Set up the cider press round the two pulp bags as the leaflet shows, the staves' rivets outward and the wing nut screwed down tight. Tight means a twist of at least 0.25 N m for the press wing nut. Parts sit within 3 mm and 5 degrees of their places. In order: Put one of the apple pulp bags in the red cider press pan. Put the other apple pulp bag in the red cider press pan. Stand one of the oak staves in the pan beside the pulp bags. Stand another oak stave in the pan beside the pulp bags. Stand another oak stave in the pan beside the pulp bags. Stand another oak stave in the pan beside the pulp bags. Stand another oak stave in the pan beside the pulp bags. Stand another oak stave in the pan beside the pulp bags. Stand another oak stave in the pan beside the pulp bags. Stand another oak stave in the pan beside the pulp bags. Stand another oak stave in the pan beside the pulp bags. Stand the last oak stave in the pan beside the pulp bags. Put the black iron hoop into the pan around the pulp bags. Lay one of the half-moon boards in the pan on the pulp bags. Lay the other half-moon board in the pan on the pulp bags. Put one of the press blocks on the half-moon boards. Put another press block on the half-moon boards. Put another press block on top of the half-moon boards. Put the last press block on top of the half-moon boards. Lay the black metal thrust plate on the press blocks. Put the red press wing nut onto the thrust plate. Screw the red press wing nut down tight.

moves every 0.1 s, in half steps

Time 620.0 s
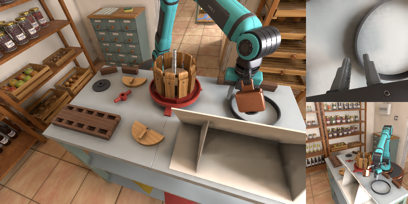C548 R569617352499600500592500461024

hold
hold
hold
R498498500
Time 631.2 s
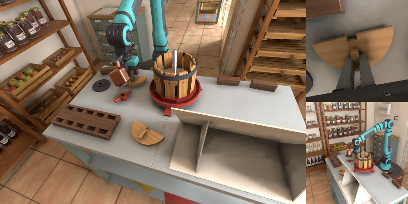C548 R458618398500600500597500475011

R506386494500502500500
R511360489
R519350481
R528350466
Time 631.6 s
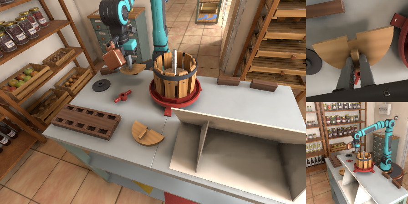C548 R460596395500600500596500474011

R539356454
R554370435500502500500
R567388418
R580414401500504500500
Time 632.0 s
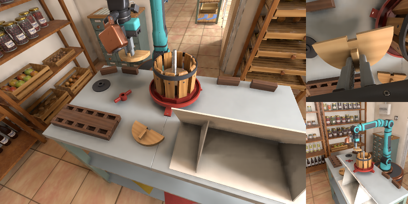C548 R468575384499600500596500473011

R588440391
R597464384500504498500
R603482384500504498500
R612494391
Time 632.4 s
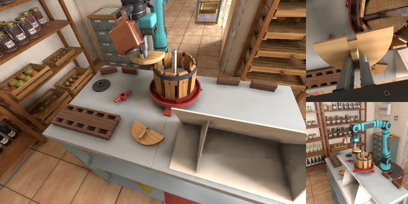C548 R485568365500600500596500471011

R619502409500504500500
R615512451
R602518494
R574518530498502498500
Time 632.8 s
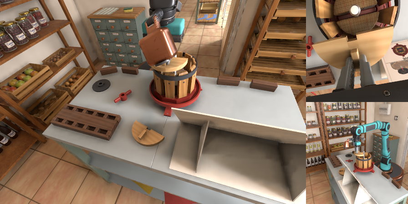C548 R503571357499600500595501469011

R547514543
R522508535
hold
hold
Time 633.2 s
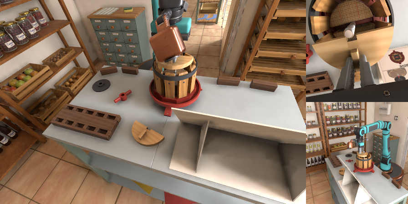C548 R507572362500600499595500469011

hold
hold
hold
hold
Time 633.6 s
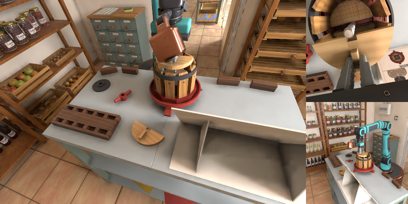C548 R507573362500600500595500469011

R502506508
R503516514500498500500
R505524514
R503528510
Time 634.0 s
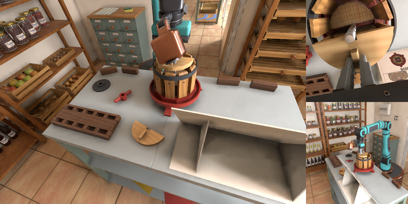C548 R508575363500600500595500470011

R502534504
R500540500
R498550500
R498558500
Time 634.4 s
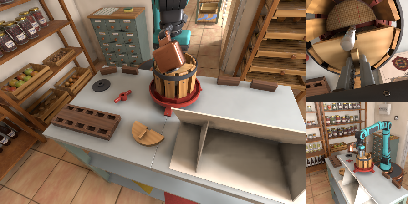C548 R508583363500600500595500470011

R498562500
R500560502
R500548502
R500534502
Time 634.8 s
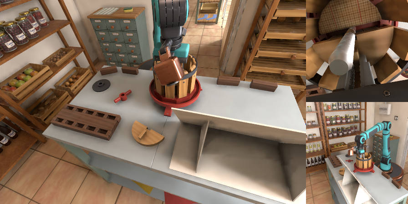C548 R508593363500600500595500470011

R500516502
hold
hold
R500500502500500500515
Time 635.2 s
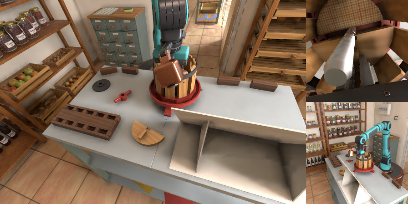C548 R508594363500600500595500470011

hold
hold
hold
R500494502
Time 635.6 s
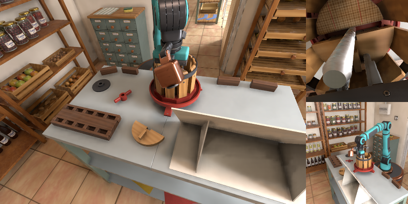C548 R508595363500600500595500470026

R500480502
R500460502
R498426498
R494400492500502500500
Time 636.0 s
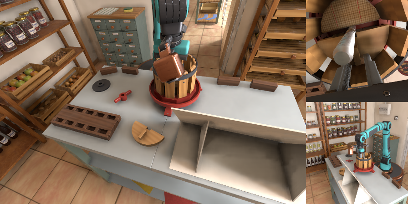C548 R507587363500600500595500470026

R483392477500506500500
R469404458500510500500
R452450433500514500500
R439498413500516500506
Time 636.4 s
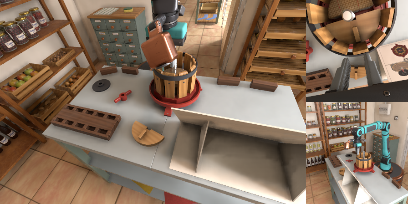C548 R502573355500600499593500464026

R430548402500518500500
R430576400500518500500
R432594406500518500500
R435602410500518502500
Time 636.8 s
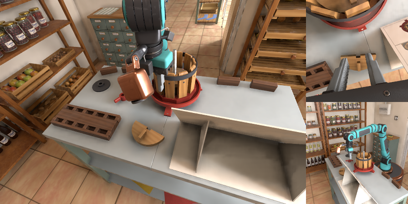C548 R491586338501600500589499454032

R437606412500518502500
R439606413498518502500
R441606419498516500500
R446602427498514500500
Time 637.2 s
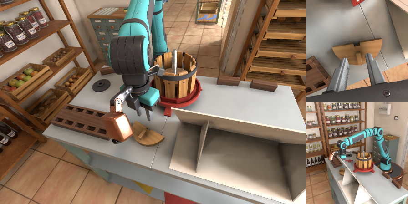C548 R480604323500600500584500446032

R461586446500510500500
R476564465
R489534485498504500500
hold
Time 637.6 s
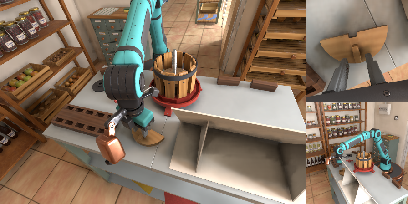C548 R476615317500600500582500442032

hold
hold
hold
hold
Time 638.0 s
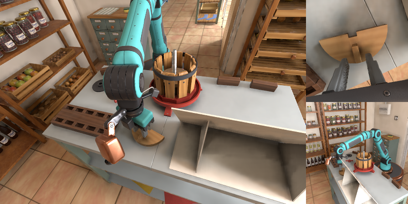C548 R476615317500600500581499442032

hold
hold
R504496502
hold
